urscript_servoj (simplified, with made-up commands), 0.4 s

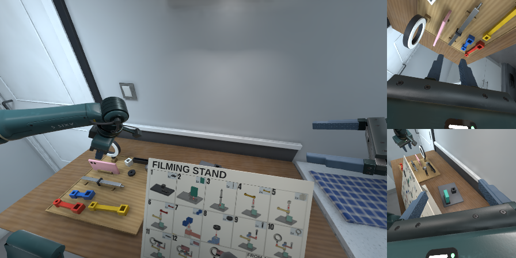R joints 29 45 11 126 -83 82 -26, 417 -207 351, 47 80 -37, 88 -42 21, 110. L joints 112 69 -111 117 -107 112 -27, 391 426 213, -1 57 -82, -94 -29 -19, 35. Torso joints 491. Base. Camera 117 20 531, 83 19 -53, 22 -97 0
right: servoj([0.5130, 0.7860, 0.1928, 2.1962, -1.4532, 1.4385, -0.4548])
right: rq_move(0)
left: servoj([1.9605, 1.2026, -1.9324, 2.0427, -1.8761, 1.9509, -0.4761])
left: rq_move(175)
set_torso([0.491])
set_base([0.000, 0.000, 0.0000])

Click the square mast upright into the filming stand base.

left: servoj([1.8640, 1.2672, -2.0674, 2.0352, -2.1444, 1.8973, -0.8054])
